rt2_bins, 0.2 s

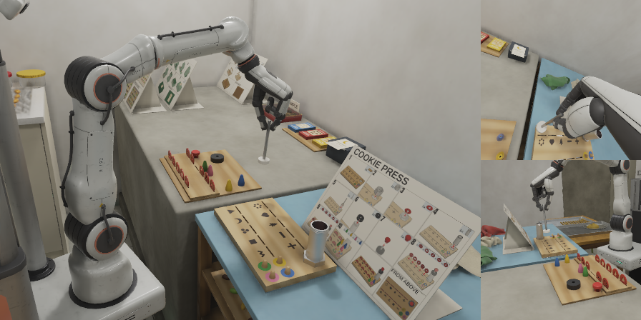R 615 -11 1103, -2 3 -100, 77 -64 -3, 0, tips 21 55 176, 23 81 178, 9 64 89, -14 60 80, -31 59 72. Base. Camera -196 -792 1520, 60 67 -44, 76 -65 6

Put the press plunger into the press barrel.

0 116 91 131 129 128 111 255 128 128 128 128 128 128 128 128 128 128 128 128 128 128 128 128 128 128
